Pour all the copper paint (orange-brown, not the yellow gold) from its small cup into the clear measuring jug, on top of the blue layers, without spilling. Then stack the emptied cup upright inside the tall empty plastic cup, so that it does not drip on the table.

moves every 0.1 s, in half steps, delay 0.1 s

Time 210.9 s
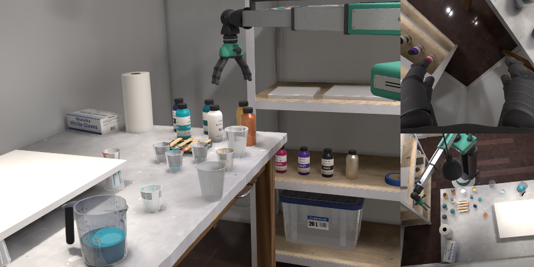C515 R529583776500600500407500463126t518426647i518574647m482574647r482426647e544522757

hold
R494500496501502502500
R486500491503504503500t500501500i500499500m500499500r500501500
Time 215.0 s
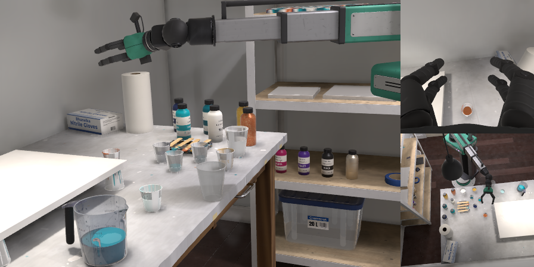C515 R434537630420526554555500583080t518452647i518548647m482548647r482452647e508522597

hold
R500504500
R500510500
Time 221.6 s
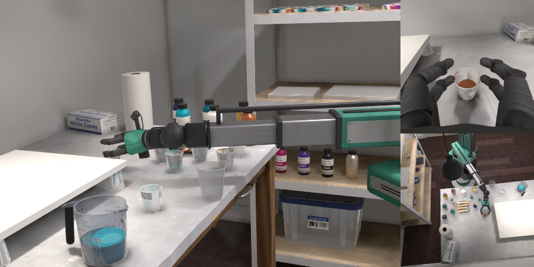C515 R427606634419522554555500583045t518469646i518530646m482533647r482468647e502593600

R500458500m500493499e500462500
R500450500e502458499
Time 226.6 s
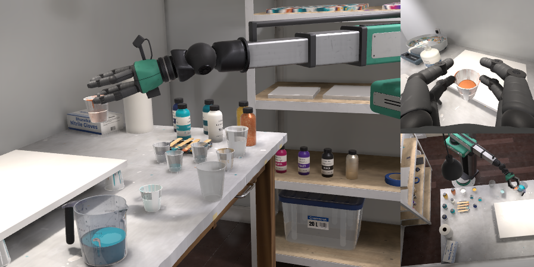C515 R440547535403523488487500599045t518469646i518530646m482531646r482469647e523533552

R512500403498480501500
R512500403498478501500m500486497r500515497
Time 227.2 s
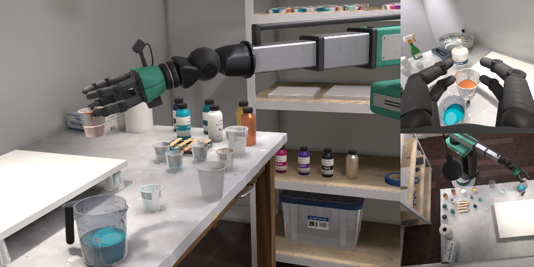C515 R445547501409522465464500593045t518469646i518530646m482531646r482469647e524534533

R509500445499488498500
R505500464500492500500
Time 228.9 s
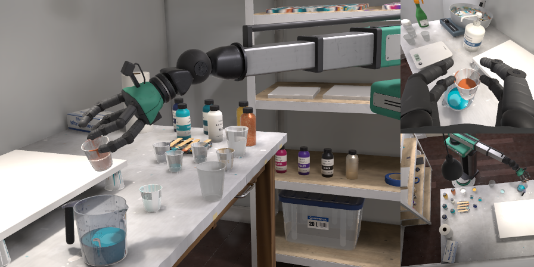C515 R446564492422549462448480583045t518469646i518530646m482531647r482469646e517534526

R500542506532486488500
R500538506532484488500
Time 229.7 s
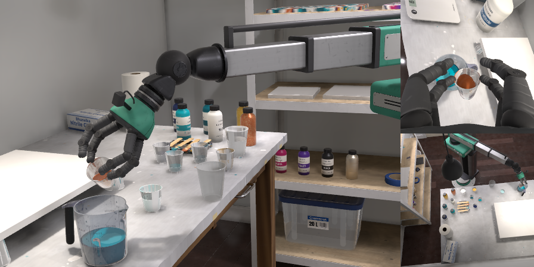C515 R446577493437571470426456551045t518469646i518530646m482531647r482469646e508534523

R496510495520480503500
R498508494520480503500m500484496
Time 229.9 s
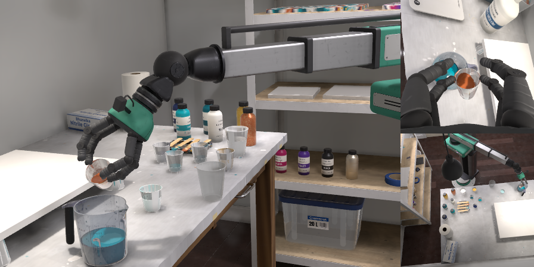C515 R446578493438572470424453544045t518469646i518530646m482531647r482469646e507534522

R498506494520480501500
R498506494520480503500r500515497
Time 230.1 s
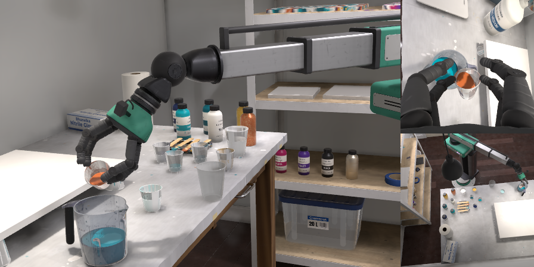C515 R445580492440574471421448532045t518469646i518530646m482531647r482469646e505534521

R499506496519480504500
R500506496517478504500
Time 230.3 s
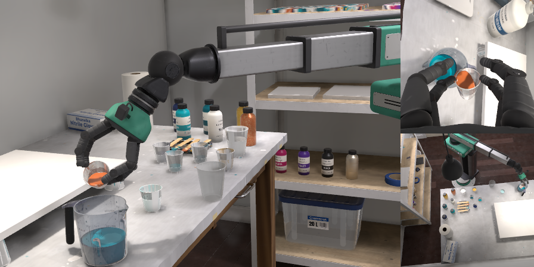C515 R445580492441576472420446524045t518469646i518530646m482531647r482469647e505533520

R500504496517478506500m500484496
R502504495517480506500
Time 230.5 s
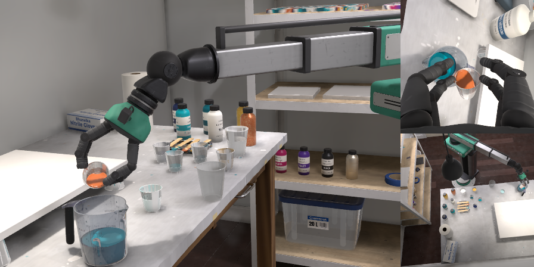C515 R445581491442576472419442510045t518469646i518530646m482531647r482469647e504534519

R502502495516478507500
R500500496516478509500m500484496
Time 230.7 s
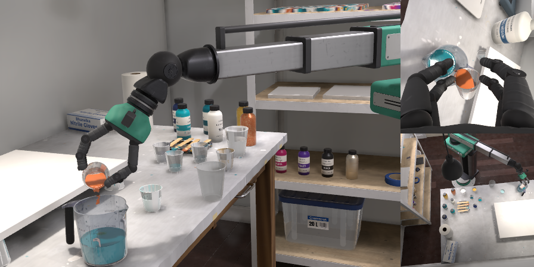C515 R446581491442577473420441503045t518469646i518530646m482531647r482469647e504534519

R501500497516478509500
R502502495516478509500r500516496
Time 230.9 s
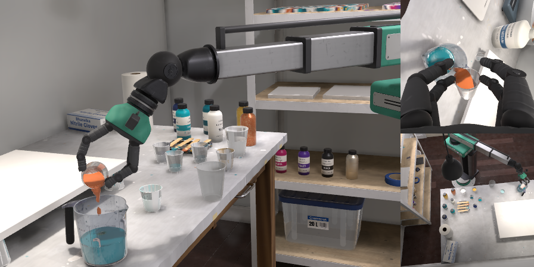C515 R446581490442577472422438492045t518469646i518530646m482530647r482469647e504534518

R503502497516480509500
R503500497516478509500
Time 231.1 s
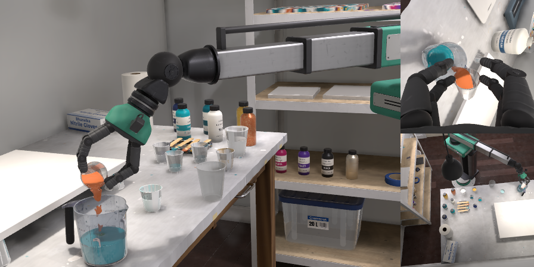C515 R446581490442576472425436481045t518469646i518530646m482530647r482469647e504534518

R503498497516478507500
R504500499517478506500
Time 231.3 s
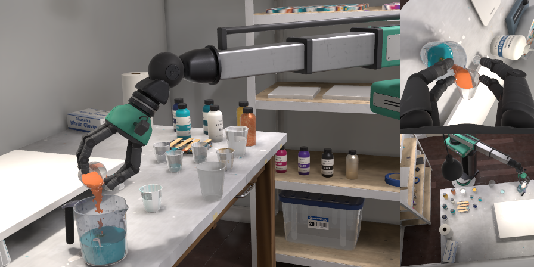C515 R446581489442576472430436469045t518469646i518530646m482530647r482469647e505534518

R503500497518478508500
R503500497518478508500
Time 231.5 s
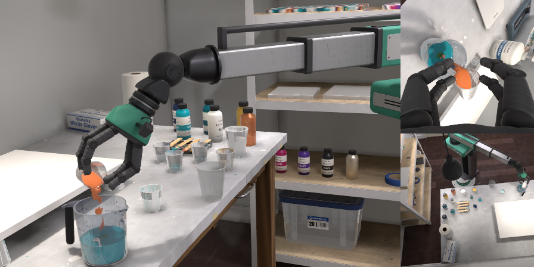C515 R447581489442577472434436461045t518469646i518530646m482530647r482469647e505534517

R506500498518476508500
R506500500519474510500
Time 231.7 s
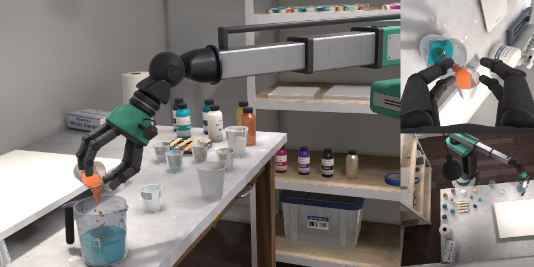C515 R447581489442577473440437451045t518469646i518530646m482530647r482469647e505534517

R506500500519474510500
R506500498521474509500
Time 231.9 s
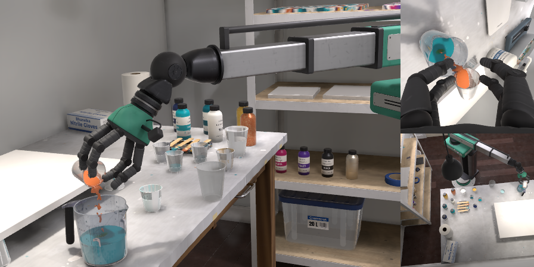C515 R448581489442577472448439440045t518469646i518530646m482530647r482469647e506534517

R506500498521472511500
R504498500520472512500r500517495
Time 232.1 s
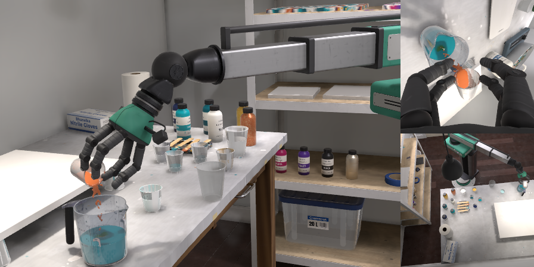C515 R449581489442577473460444428045t518469646i518530646m482530647r482469647e507534517

R505498502520474512500
R507498502520474512500
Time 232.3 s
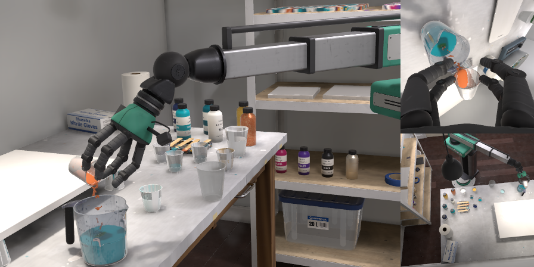C515 R449581489441576472468447422045t518469646i518530646m482531647r482469647e507534517

R507496502520472514500
R506494504520472514500
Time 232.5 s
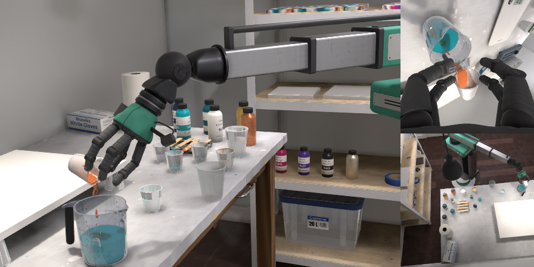C515 R450580489441576472479452415045t518469646i518530646m482531647r482469646e508534517

R504494505518474514500
R504494505518474514500
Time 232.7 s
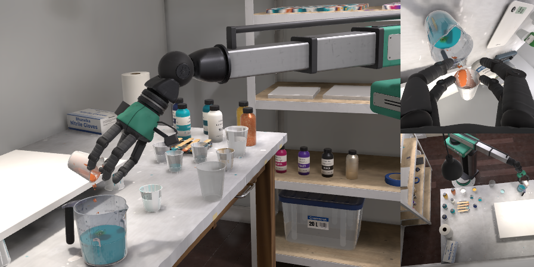C515 R450579489439574471493459409045t518469646i518530646m482531647r482469646e510534518

R505496507520474514500
R505494507520476514500
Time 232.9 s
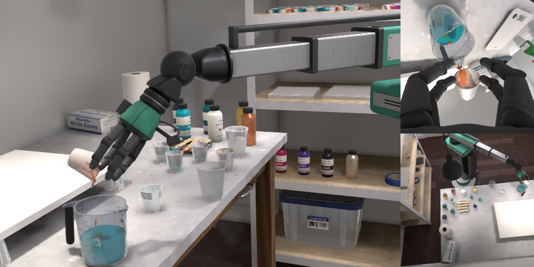C515 R451579490439573471502464407045t518469646i518530646m482531647r482469646e511534519

R503492507519476516500r500516496
R503492507518476514500
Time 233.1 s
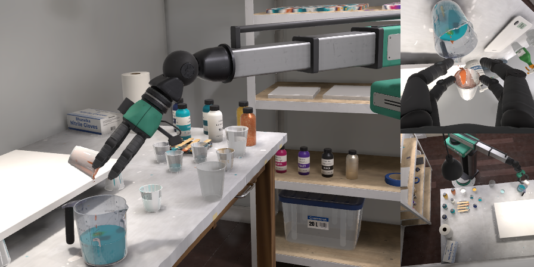C515 R451578491437572470516474405045t518469646i518530646m482531647r482469646e512534520

R502494506515480511500
R500496504510486509500
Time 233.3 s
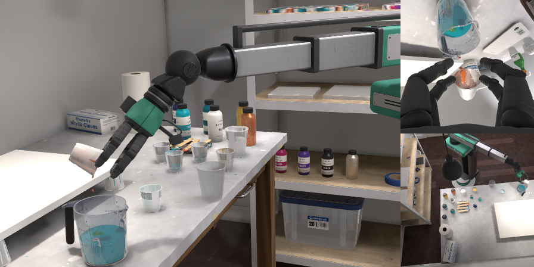C515 R452577492436571470524481405045t518469646i518530646m482531647r482469646e513534521

R500498504507492506500
R501500502503496503500
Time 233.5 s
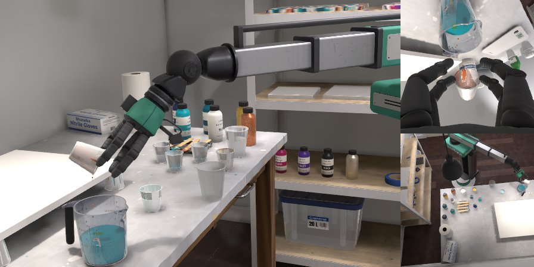C515 R451577492436570469528484405045t518469646i518530646m482531647r482469646e513534522

hold
R500500500
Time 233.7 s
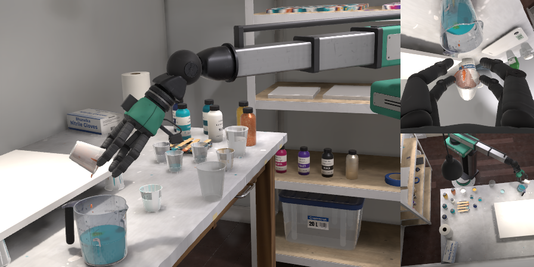C515 R452577492436570469529485405045t518469646i518530646m482531647r482469646e514534522

hold
hold
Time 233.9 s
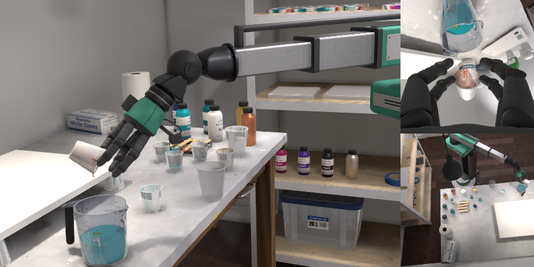C515 R452577492436570469529485405045t518469646i518530646m482531647r482469646e514534522

hold
hold
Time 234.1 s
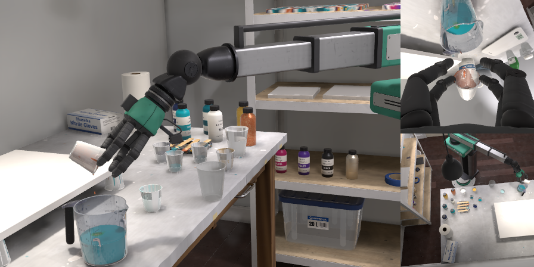C515 R452577492435570469529485405045t518469646i518530646m482531647r482469646e514534522

hold
hold
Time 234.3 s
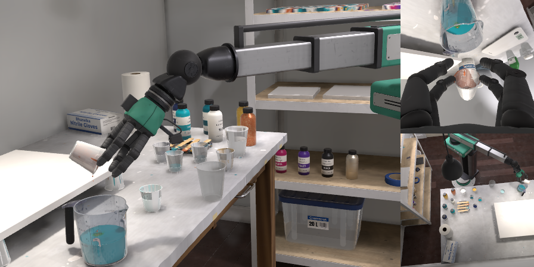C515 R452577492436570469529485405045t518469646i518530646m482531647r482469646e514534522

hold
hold
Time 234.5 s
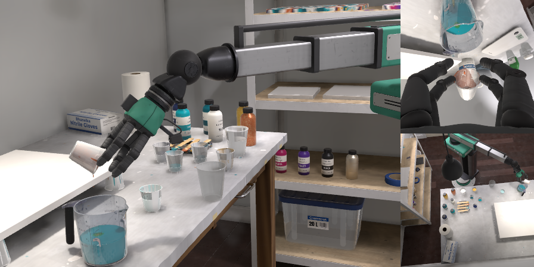C515 R452577492436570469529485405045t518469646i518530646m482531647r482469646e514534522

hold
Rr500517496
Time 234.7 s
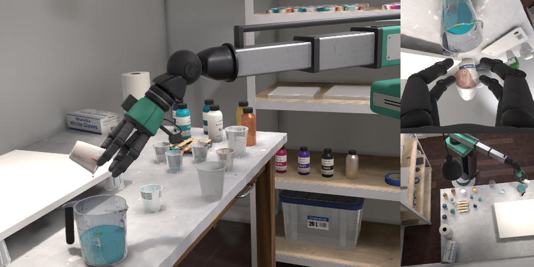C515 R452577492436570469529485405045t518469646i518530646m482531647r482469646e514534522

Rr500517497
hold
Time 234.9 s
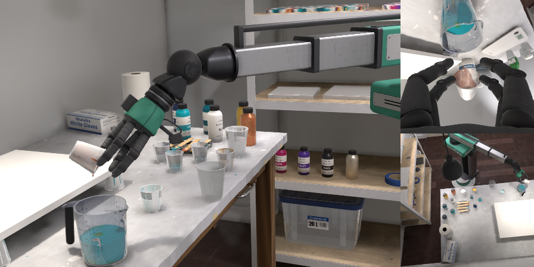C515 R452577492436570469529485405045t518469646i518530646m482531647r482469646e514534522

hold
hold
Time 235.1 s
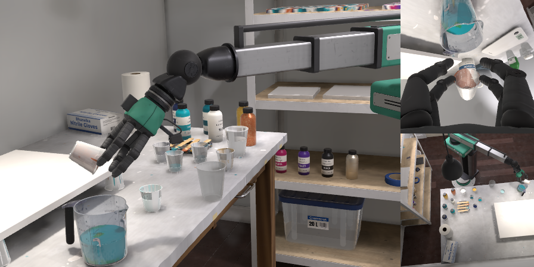C515 R452577492436570469529485405045t518469646i518530646m482531647r482469647e514534522

hold
hold
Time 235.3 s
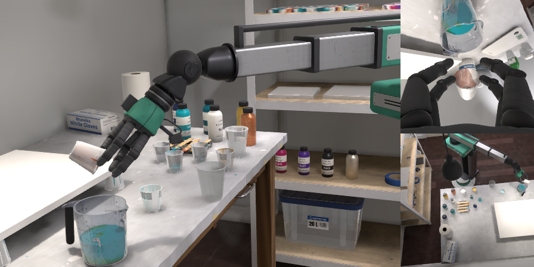C515 R452577492436570469529485405045t518469646i518530646m482531647r482469647e514534522

hold
Rm500484495
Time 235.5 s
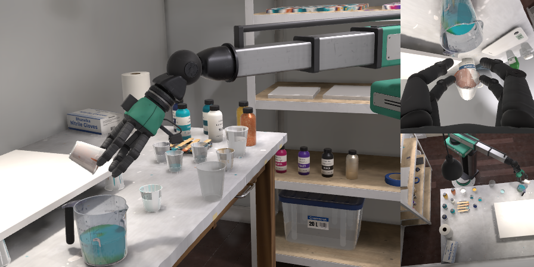C515 R452577492436570469529485405045t518469646i518530646m482531647r482469647e514534522

Rr500517495
hold
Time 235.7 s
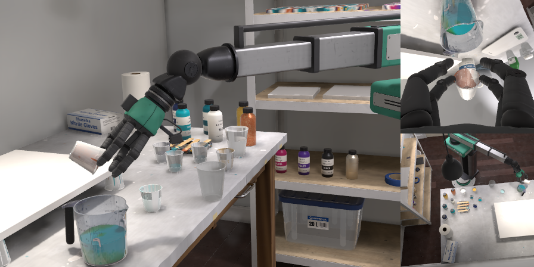C515 R452577492436570469529485405045t518469646i518530646m482530646r482469647e514534522

hold
R499502498499502498500m500484496
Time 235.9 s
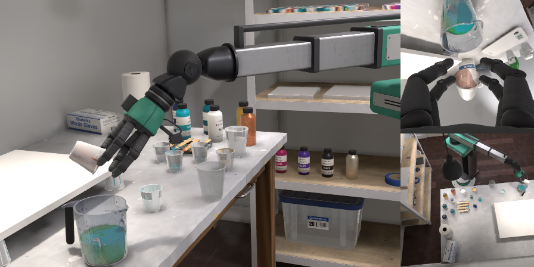C515 R452577492436570469529485405045t518469646i518530646m482531646r482470647e514534522

R499502498494506496500
R499504496488514492500
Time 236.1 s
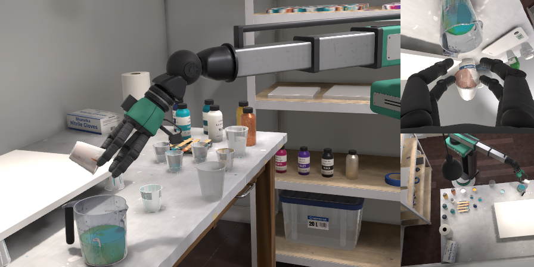C515 R451577492436570469526483405045t518469646i518530646m482531646r482470647e513534522

R499508492482524486500
R496510489476532482500
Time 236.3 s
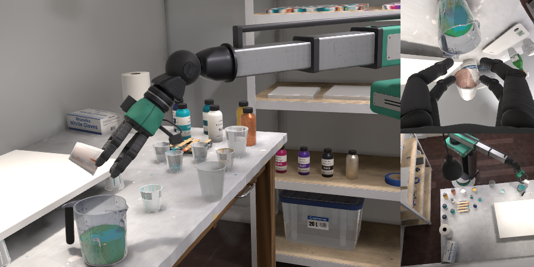C515 R451578491437572470517475405045t518469646i518530646m482531646r482470647e512534520

R495510491471538479500
R493510492470540477500m500484497
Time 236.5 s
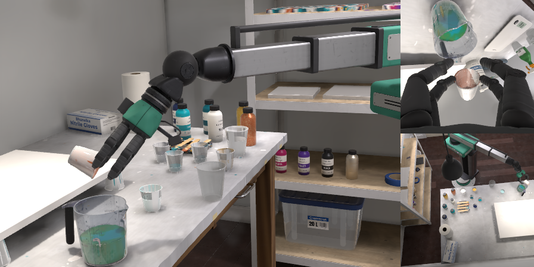C515 R451579490438573471505467406045t518469646i518530646m482531646r482470647e512534520

R493508492469540480500r500516495
R492508495469542480500
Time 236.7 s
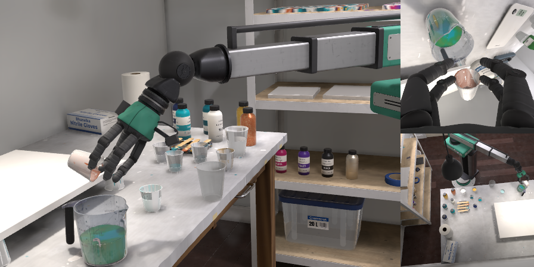C515 R450580489440575472487456411045t518469646i518530646m482531646r482470647e510534518

R492506497469542480500
R490504497468542483500m500483497r500515496
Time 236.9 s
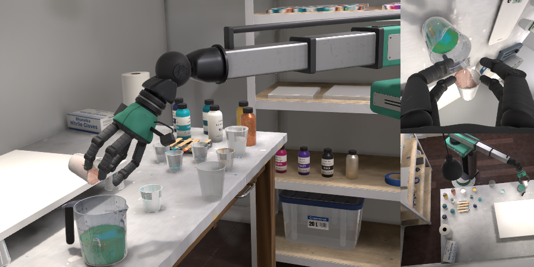C515 R449581489442576472465446424045t518469646i518530646m482531646r482470646e507534517

R489502500468544483500
R490502502468544484500
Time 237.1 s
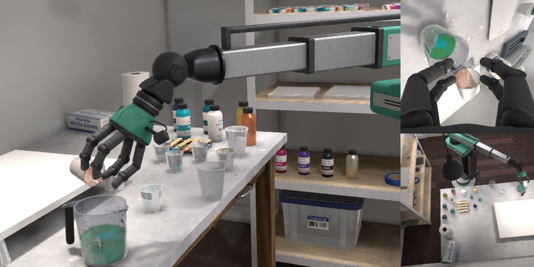C515 R448581489442576472454441434045t518469646i518530646m482531647r482470646e507534517

R493500503468542484500m500482496
R493500505466542485500
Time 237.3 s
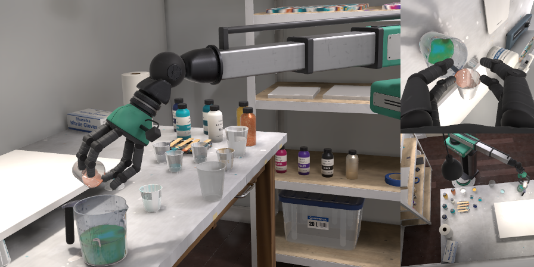C515 R447581489442577472437436455045t518469646i518530646m482531647r482470646e505534517

R492500507466544485500r500515497
R494500507468544484500
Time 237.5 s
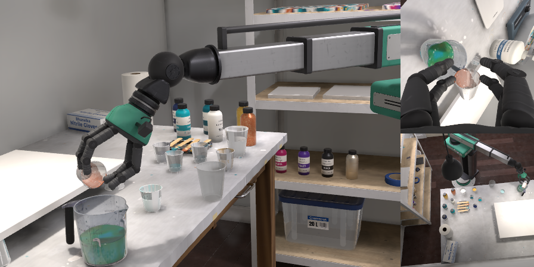C515 R446581489442577472429436470045t518469646i518530646m482531647r482470646e505534517

R497500508468542484500
R498498511466542485500
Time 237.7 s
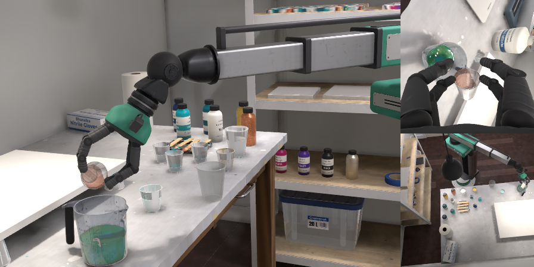C515 R446581491442577472421439495045t518469646i518530646m482531647r482469646e504534518

R499496513465542488500
R505492518464542490500m500483495
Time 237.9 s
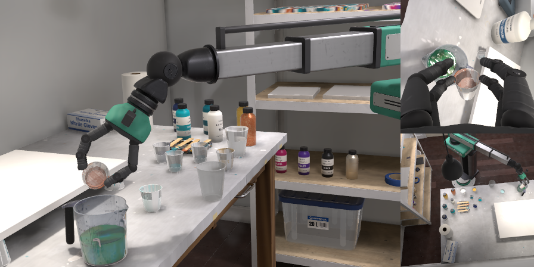C515 R446580492441576472419444516045t518469646i518530646m482530647r482469647e504534520

R511488524462540491500
R516482530459538494500
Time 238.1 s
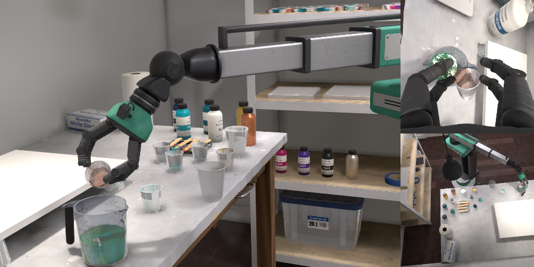C515 R446580494440574471420449532045t518469646i518530646m482530647r482469647e505534521

R520478535456536498500
R523468536453530501500
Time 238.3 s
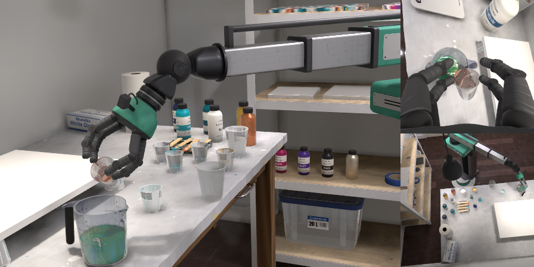C515 R449577498436569467427459555045t518469646i518530646m482530646r482469647e511534529

R523456532453526505500
R526442533450520511500
